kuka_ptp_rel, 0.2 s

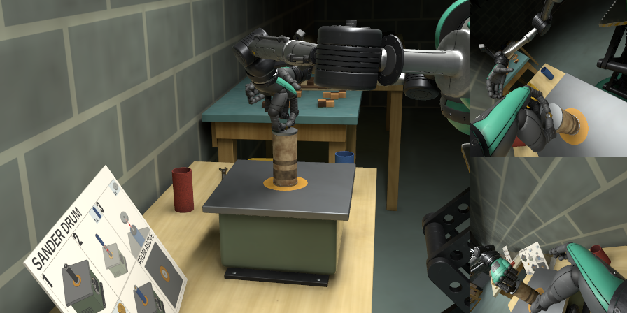R joints 33 55 -18 85 133 -64 9, 522 -228 336, -26 95 -18, 96 27 -1, 96, tips 15 -12 123, 21 106 124, 4 106 125, -13 107 122, -28 104 102. L joints 104 33 -98 91 127 -65 -58, 457 5 287, 0 1 -100, 29 96 1, 2, tips 17 -34 106, 20 -57 108, 6 -44 64, -10 -41 57, -22 -41 52. Torso joints 265. Base. Camera 236 1272 633, 24 -92 -30, -97 -24 -4

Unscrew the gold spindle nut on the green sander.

R: PTP_REL {A1 -0.11, A2 -0.04, A3 0.04, A4 -0.08, A5 0.02, A6 -0.05, A7 -0.12}
L: PTP_REL {A1 6.58, A2 4.08, A3 -6.87, A4 9.85, A5 -10.10, A6 12.84, A7 26.65}
L: GRIP(0.0)
L: SET_middle({middle_x 0.0, middle_y -0.5, middle_z -1.0})
L: SET_ring({ring_x -0.4, ring_y -0.9, ring_z -1.1})
